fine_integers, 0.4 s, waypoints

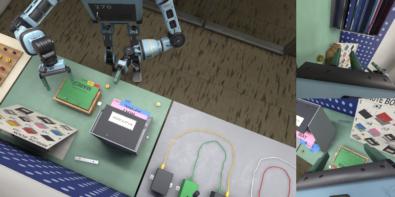R 594 -222 317, 57 15 -81, 26 -96 0, 110. L 474 14 91, 93 -38 -5, 5 -2 100, 28. Base. Camera 996 189 1324, -32 2 -95, 0 100 2
59402,-22244,31729,-28853,-3871,-9437,11000,47418,1392,9086,14113,9480,9029,2810,0,0,0

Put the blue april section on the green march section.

59398,-22232,31762,-28855,-3869,-9445,11000,52988,11595,9492,13872,9335,9207,2810,13,5,0
